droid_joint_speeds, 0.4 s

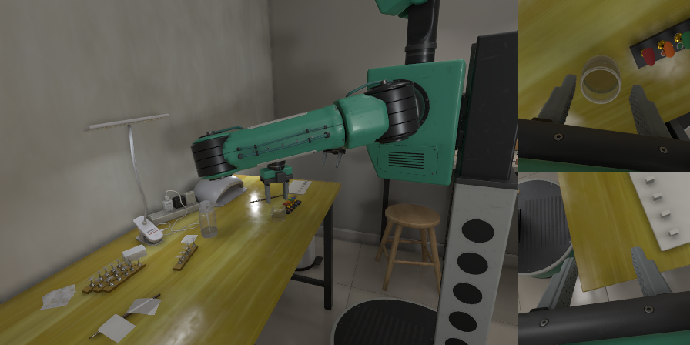R joints 46 81 -66 109 118 -62 -81, 451 -358 847, -4 64 -77, 100 6 0, 60. L joints 78 36 -95 117 73 -82 50, 476 102 834, 4 -1 -100, -54 -84 -1, 60. Torso joints 602. Base. Camera -62 921 1234, 57 -77 -29, -81 -58 -7

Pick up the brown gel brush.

[0.00, 0.00, 0.00, 0.00, 0.00, 0.00, 0.00, 0.45, 0.03, -0.14, 0.04, -0.05, -0.20, -0.03, 0.73, 0.46, 0.002, 0.000, 0.000, 0.000]
